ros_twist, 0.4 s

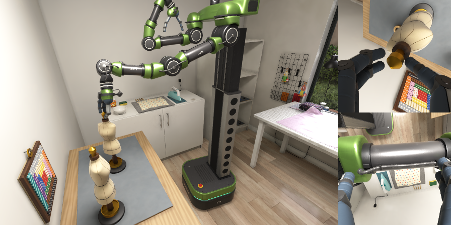R 252 -229 1625, 0 0 -100, 100 0 0, 126, tips 0 -75 146, 12 74 147, -12 74 147. L 826 281 1230, 31 -25 -92, -31 89 -34, 31, tips 0 25 146, 12 -23 146, -12 -23 147. Base. Camera 707 1148 1599, -24 -87 -43, -96 29 -5

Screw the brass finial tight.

right_twist: {linear: {x: 0.000, y: 0.000, z: 0.000}, angular: {x: 0.00, y: 0.00, z: 0.00}}
right_gripper: {position: 0.126}
right_thumb: {thumb_x: 0.000, thumb_y: 0.000, thumb_z: 0.000}
right_index: {index_x: 0.000, index_y: 0.000, index_z: 0.000}
right_middle: {middle_x: 0.000, middle_y: 0.000, middle_z: 0.000}
left_twist: {linear: {x: 0.000, y: -0.004, z: -0.002}, angular: {x: -0.43, y: -0.03, z: 2.14}}
left_gripper: {position: 0.031}
left_thumb: {thumb_x: 0.000, thumb_y: 0.000, thumb_z: 0.000}
left_index: {index_x: 0.000, index_y: 0.000, index_z: 0.000}
left_middle: {middle_x: 0.000, middle_y: 0.000, middle_z: 0.000}
cmd_vel: {linear: {x: 0.000, y: 0.000}, angular: {z: 0.000}}
